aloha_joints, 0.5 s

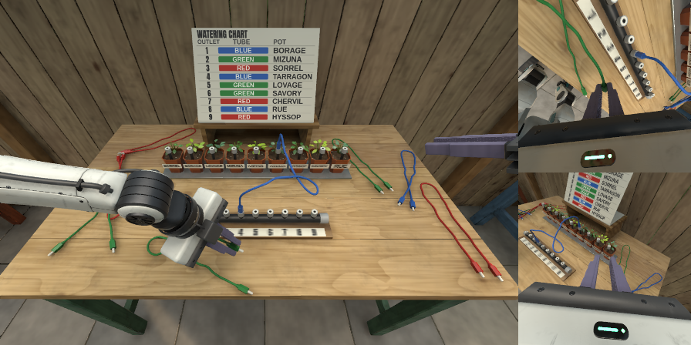R joints 42 98 -46 110 123 -33 -35, 515 -379 287, 70 45 -56, 54 -84 0, 24. L joints 94 42 -114 126 70 -49 151, 380 63 100, 17 -36 -92, 85 -42 32, 13. Torso joints 404. Base. Head 0 45. Camera 151 0 574, 70 0 -71, 0 -100 0
[1.647, 0.735, -1.993, 2.198, 1.217, -0.858, 2.636, 0.10, 0.727, 1.714, -0.797, 1.926, 2.145, -0.575, -0.611, 0.19, 0.404, 0.000, 0.000, 0.000, 0.001, 0.792]

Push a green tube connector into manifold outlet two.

[1.851, 0.437, -2.090, 2.273, 0.909, -1.279, 2.627, 0.00, 0.727, 1.714, -0.798, 1.926, 2.146, -0.576, -0.612, 0.19, 0.403, 0.000, 0.000, 0.000, 0.001, 0.792]
